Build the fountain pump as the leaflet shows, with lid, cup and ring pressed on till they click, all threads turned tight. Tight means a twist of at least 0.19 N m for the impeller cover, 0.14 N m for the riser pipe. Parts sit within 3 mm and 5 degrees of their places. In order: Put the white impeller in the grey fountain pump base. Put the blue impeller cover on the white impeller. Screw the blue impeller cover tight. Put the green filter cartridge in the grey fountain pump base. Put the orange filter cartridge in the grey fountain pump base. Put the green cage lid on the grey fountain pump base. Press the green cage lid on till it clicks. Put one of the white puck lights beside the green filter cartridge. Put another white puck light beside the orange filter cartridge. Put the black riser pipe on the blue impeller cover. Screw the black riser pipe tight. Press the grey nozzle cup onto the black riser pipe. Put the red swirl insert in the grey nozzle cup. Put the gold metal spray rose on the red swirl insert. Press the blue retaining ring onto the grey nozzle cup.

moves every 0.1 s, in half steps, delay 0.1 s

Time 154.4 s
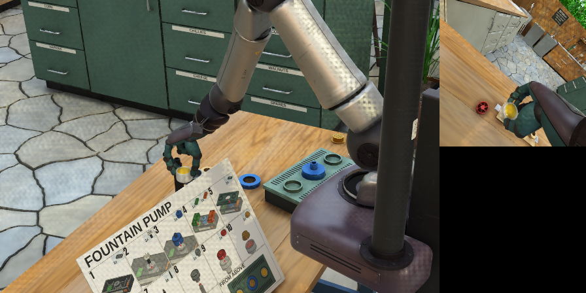C530 R472714599499600500407500537031t514523624i524569626m505569625r491535565l481535560e521587551

R645502501498458501500
R644506505498458499500
R643512509498460499500
R644516513498460499500
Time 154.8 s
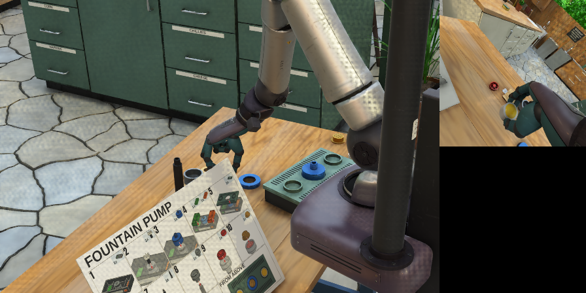C530 R496714599499600500401499514031t514523624i524569626m505569625r491535565l481535560e529585557

R642522519498460499500
R638526526500460500500e519540580
R627534535500462500500
R613538542498466499500
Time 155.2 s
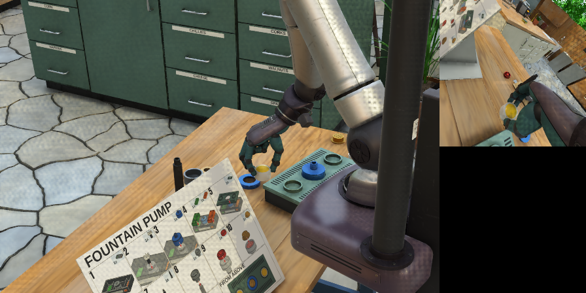C530 R520717602499600499400499490031t514523624i524569626m505569625r491535565l481535560e534589569

R582538540498476499500
R554532536
R527520522
hold
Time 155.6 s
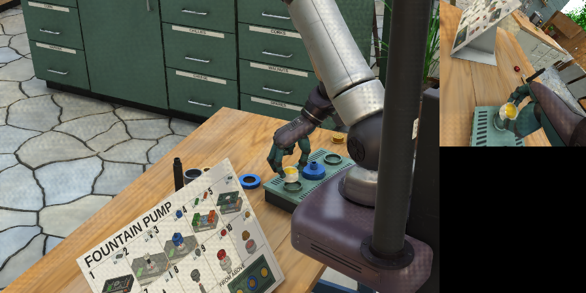C530 R535723609499600498403498475031t514523624i524569626m505569625r491535565l481535560e536598582

hold
hold
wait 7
R499500498
hold
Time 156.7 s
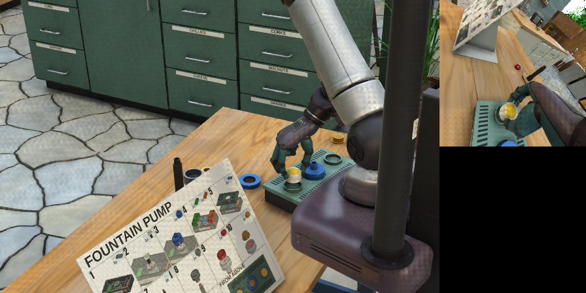C530 R536725610499600498403499475031t514523624i524569626m505569625r491535565l481535560e537599584

hold
hold
R501510498
R501520498502500501500
R500528500
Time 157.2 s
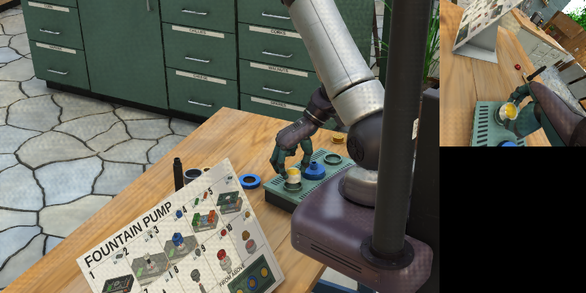C530 R536725610499600498403499475031t514523624i524569626m505569625r491535565l481535560e537599584

R502528499
R502524499e493522517
R502518499
R501512498
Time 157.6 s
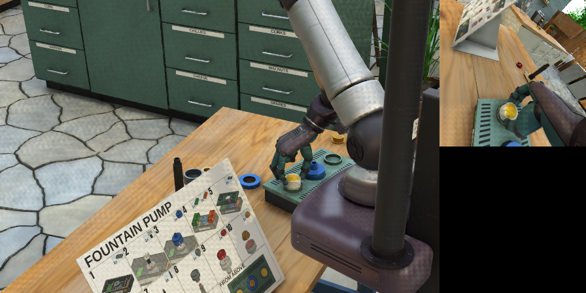C530 R536730610499600499403499475031t514523624i524569626m505569625r491535565l481535560e536603587

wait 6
Rt502518496i499490498m500492498r500499501l500499501
Rt500501500i500499500m500499500r500500499l500501500
Rt500498500i500502500m500502500r500500499l500501500
Rt500496500i500504500m500504500r500500499l500501500
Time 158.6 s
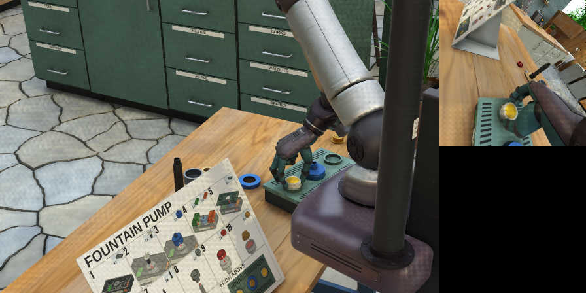C530 R536731610499600499403499475034t514521624i525570626m505570625r491535565l480535560e536604588

Rt500491500i500511500m500511500r500501500
Rt501488500i499513500m500514500r500502500l500501500
Rt501492500i499509500m501508500r499503499l499502499
Rt501497500l499502499
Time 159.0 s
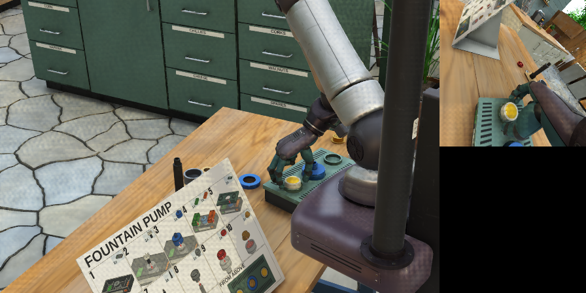C530 R536731610499600499403499475056t515511624i524581626m505582625r491536565l480536560e536604588

Rt500501500r499502500l500501500
Ri500499500l500501500
R501492498r500501501l500501501
R501478498r500501501
R502462499r500501501
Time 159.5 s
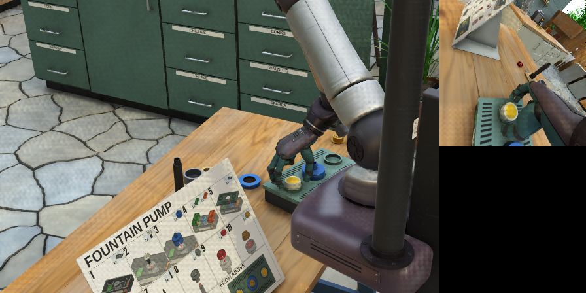C530 R536731610499600499403499475057t515511624i524582626m506583625r490539565l479539560e536604588

R502450501r500501501
R509440507500502500500
R518434517500506500500
R539440538500510500500e517476482
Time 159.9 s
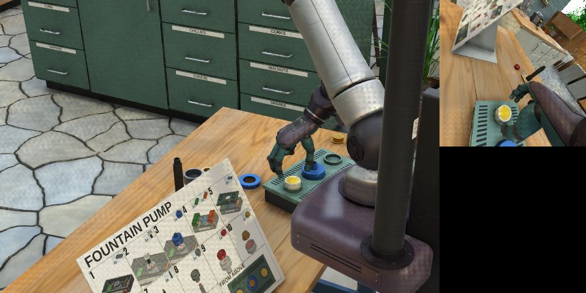C530 R537722611499600499403499475057t515511624i524582626m506583625r490540566l479539560e537598583

R563452563500514500500e525498507
R583470583500518500500e533518532
R594484595500520500500e540530549
R598498596500522500500e544542558
